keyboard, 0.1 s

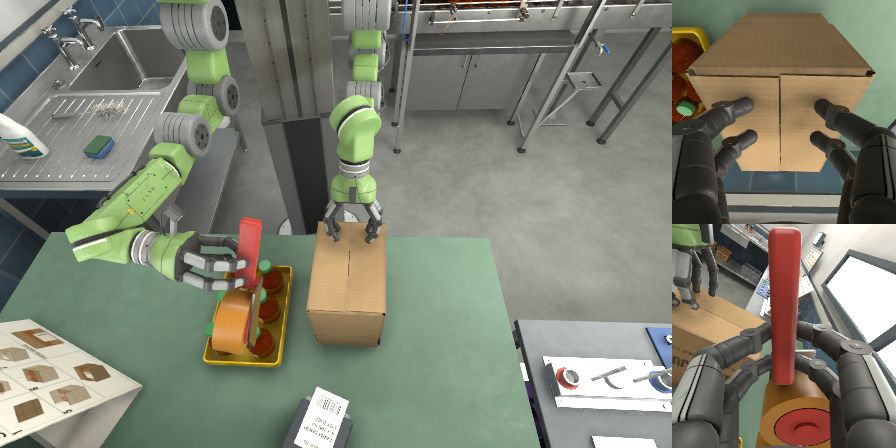R -189 523 283, 97 19 -15, -2 -55 -84, 15, tips 18 -15 146, 18 16 147, -18 14 146, -18 -17 146. L 7 644 431, -4 94 -34, 100 1 -9, 56, tips 18 36 147, 18 -36 147, -18 -35 147, -18 36 147. Base. Camera 897, -4 82 58, 100 5 0

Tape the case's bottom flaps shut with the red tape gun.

R> d19 r7 s4 i2 q1 l3 x15 L> x15
